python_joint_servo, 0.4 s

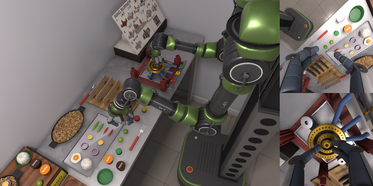R joints -6 -3 103 -31 -75 -128, 492 -235 950, -1 0 -100, -71 70 1, 26, tips 0 -22 145, 12 21 147, -12 22 147. L joints 4 2 119 -19 -85 -155, 503 284 1073, 0 0 -100, 84 55 0, 39, tips 0 28 145, 12 -28 146, -12 -27 147. Torso joints 786. Base. Camera 180 736 2011, 25 -54 -80, -95 -31 -9
right.servo_j([-0.097, -0.051, 1.798, -0.535, -1.301, -2.238])
right.gripper.move(0.026)
right.move_thumb(0.000, -0.022, 0.145)
right.move_index(0.012, 0.021, 0.147)
right.move_middle(-0.012, 0.022, 0.147)
left.servo_j([0.066, 0.027, 2.082, -0.324, -1.478, -2.703])
left.gripper.move(0.039)
left.move_thumb(0.000, 0.028, 0.145)
left.move_index(0.012, -0.028, 0.146)
left.move_middle(-0.012, -0.027, 0.147)
torso.move(0.786)
base.move(0.000, 0.000, 0.000)

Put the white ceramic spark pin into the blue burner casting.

right.servo_j([-0.097, -0.047, 1.827, -0.531, -1.329, -2.254])
right.gripper.move(0.040)
right.move_thumb(0.000, -0.029, 0.145)
right.move_index(0.012, 0.028, 0.147)
right.move_middle(-0.012, 0.028, 0.147)
left.move_index(0.012, -0.027, 0.147)
left.move_middle(-0.012, -0.028, 0.147)
